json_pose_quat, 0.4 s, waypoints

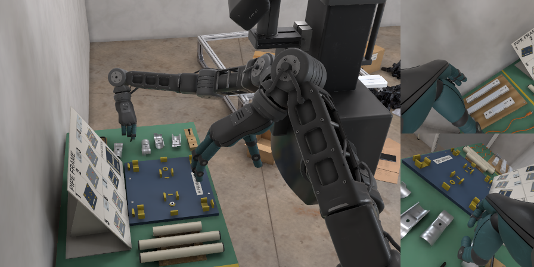R 460 -550 820, 0 -1 -100, -10 99 -1, 10, tips 17 29 107, 18 65 108, 6 43 74, -10 40 66. L 293 246 1296, 0 0 -100, -100 0 0, 96, tips 15 12 123, 21 -106 124, 4 -106 125, -13 -107 122. Base. Camera 477 904 1848, -16 -80 -58, -98 18 2
{"right": {"position": [0.460, -0.550, 0.820], "rotation": [0.000, -0.052, 0.999, -0.005], "gripper": 0.010, "thumb": [0.017, 0.029, 0.107], "index": [0.018, 0.065, 0.108], "middle": [0.006, 0.043, 0.074], "ring": [-0.010, 0.040, 0.066]}, "left": {"position": [0.293, 0.246, 1.296], "rotation": [0.001, -0.707, 0.707, -0.002], "gripper": 0.096, "thumb": [0.015, 0.012, 0.123], "index": [0.021, -0.106, 0.124], "middle": [0.004, -0.106, 0.125], "ring": [-0.013, -0.107, 0.122]}, "base": [0.000, 0.000, 0.000]}

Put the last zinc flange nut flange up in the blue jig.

{"right": {"position": [0.460, -0.550, 0.810], "rotation": [-0.002, -0.054, 0.999, -0.008]}}
